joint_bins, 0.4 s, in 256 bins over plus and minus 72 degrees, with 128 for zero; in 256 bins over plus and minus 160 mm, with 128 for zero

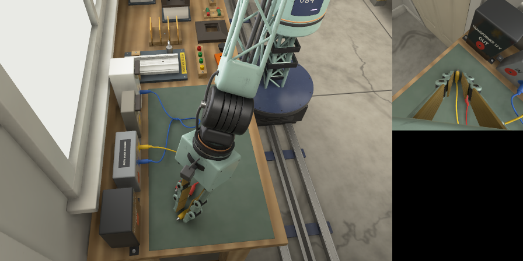R joints 30 67 72 -22 23 42, 933 -572 771, 22 -29 -93, -80 -60 0, 27. Torso joints 171. Base. Camera 1227 -571 1546, -58 5 -82, 10 100 0

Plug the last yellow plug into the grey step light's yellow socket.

128 128 128 128 128 128 0 128 128 128 128
